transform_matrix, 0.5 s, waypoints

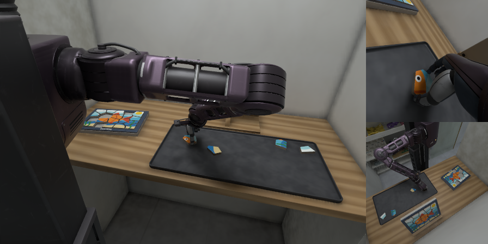R 326 -354 841, 2 0 -100, 99 15 3, 34, tips 12 8 104, 12 72 105, 6 37 55, -8 34 50, -18 33 45. Base. Camera -356 -315 1307, 87 -1 -50, -2 -100 0
matrix: -0.154 0.988 0.025 0.326 0.988 0.154 0.004 -0.354 0.000 0.025 -1.000 0.841; gripper: 0.034; thumb: 0.012 0.008 0.104; index: 0.012 0.072 0.105; middle: 0.006 0.037 0.055; ring: -0.008 0.034 0.050; little: -0.018 0.033 0.045
base: 0.000 0.000 0.000

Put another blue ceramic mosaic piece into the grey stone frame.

matrix: -0.328 0.944 0.026 0.357 0.945 0.328 0.011 -0.294 0.001 0.028 -1.000 0.881; gripper: 0.019; thumb: 0.013 0.019 0.104; index: 0.013 0.061 0.105; middle: 0.006 0.038 0.053; ring: -0.008 0.035 0.047; little: -0.018 0.034 0.044
